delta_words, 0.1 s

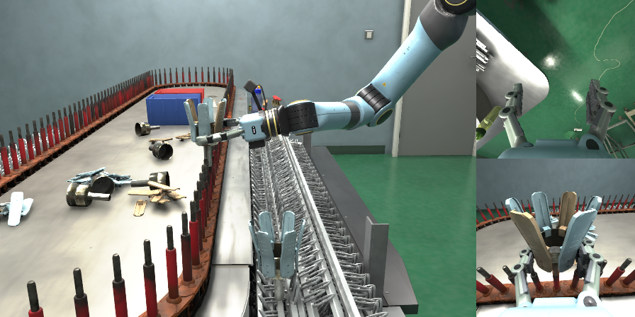R -86 235 991, -98 19 5, 5 0 100, 69. L 439 252 330, 0 100 0, 70 0 -72, 104. Camera 417, 0 28 96, 100 1 0

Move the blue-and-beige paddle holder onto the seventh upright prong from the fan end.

R up 30 close 10 L right 0
